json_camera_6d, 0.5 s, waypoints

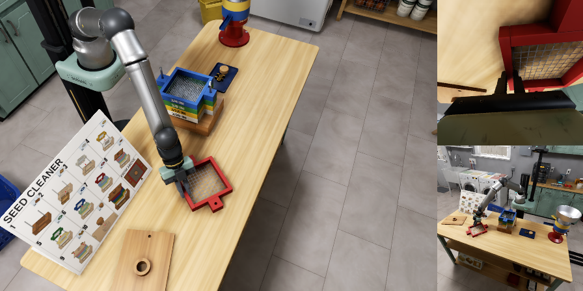R -117 165 1141, 22 85 47, 87 -39 30, 12. Base. Camera 1052, 1 -57 -82
{"arm": {"position": [-0.117, 0.165, 1.141], "rotation": [-0.437, -0.341, 0.832, 0.871, -0.392, 0.297], "gripper": 0.012}, "base": [0.000, 0.000, 0.000]}

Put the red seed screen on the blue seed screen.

{"arm": {"position": [-0.120, 0.013, 1.042], "rotation": [-0.609, -0.240, 0.756, 0.725, -0.555, 0.408], "gripper": 0.000}, "base": [0.000, 0.000, 0.000]}
